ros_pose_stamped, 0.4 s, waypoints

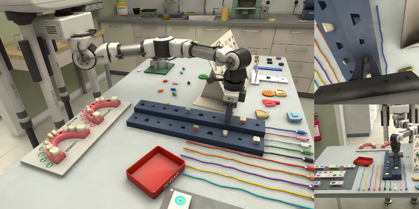R 893 -51 67, -1 1 -100, 3 100 1, 17. Base. Camera 904 -759 531, -34 79 -52, 93 37 -5
pose: {position: {x: 0.8927, y: -0.0514, z: 0.0666}, orientation: {x: -0.014, y: -1.000, z: -0.003, w: 0.005}}
gripper: {position: 0.0170}
base: {forward: 0.0000, left: 0.0000, turn_left: 0.000}

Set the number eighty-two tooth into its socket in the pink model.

pose: {position: {x: 0.8927, y: -0.0515, z: 0.0746}, orientation: {x: -0.014, y: -1.000, z: -0.003, w: 0.005}}
gripper: {position: 0.0000}
